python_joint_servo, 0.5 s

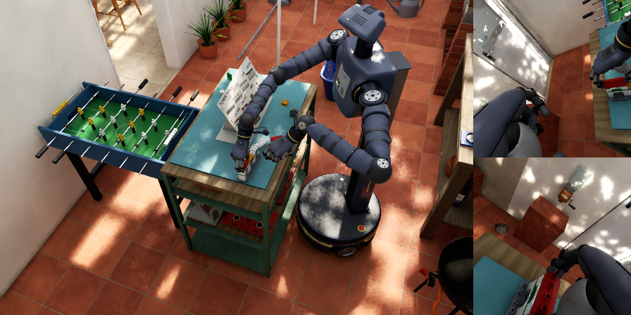R joints 68 -2 -82 53 72 -47 -5, 607 146 986, -2 2 -100, 53 85 1, 57, tips 15 9 124, 23 81 125, 6 82 125, -10 43 56, -22 42 51. L joints 76 76 -66 128 65 -77 52, 476 300 1184, 0 0 -100, -100 0 0, 35, tips 15 -12 111, 15 -81 112, 6 -43 74, -10 -40 66, -21 -39 59. Torso joints 840. Base. Camera 701 1341 2437, -3 -65 -76, -99 13 -7
right.servo_j([1.189, -0.032, -1.427, 0.929, 1.254, -0.816, -0.085])
right.gripper.move(0.057)
right.move_thumb(0.015, 0.009, 0.124)
right.move_index(0.023, 0.081, 0.125)
right.move_middle(0.006, 0.082, 0.125)
right.move_ring(-0.010, 0.043, 0.056)
right.move_little(-0.022, 0.042, 0.051)
left.servo_j([1.327, 1.328, -1.160, 2.230, 1.130, -1.337, 0.914])
left.gripper.move(0.035)
left.move_thumb(0.015, -0.012, 0.111)
left.move_index(0.015, -0.081, 0.112)
left.move_middle(0.006, -0.043, 0.074)
left.move_ring(-0.010, -0.040, 0.066)
left.move_little(-0.021, -0.039, 0.059)
torso.move(0.840)
base.move(0.000, 0.000, 0.000)

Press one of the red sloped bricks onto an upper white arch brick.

right.servo_j([1.190, -0.030, -1.424, 0.932, 1.255, -0.818, -0.086])
right.gripper.move(0.066)
right.move_thumb(0.015, 0.004, 0.124)
right.move_index(0.024, 0.087, 0.126)
right.move_middle(0.006, 0.087, 0.125)
left.gripper.move(0.036)
left.move_middle(0.006, -0.043, 0.073)
left.move_little(-0.021, -0.039, 0.060)
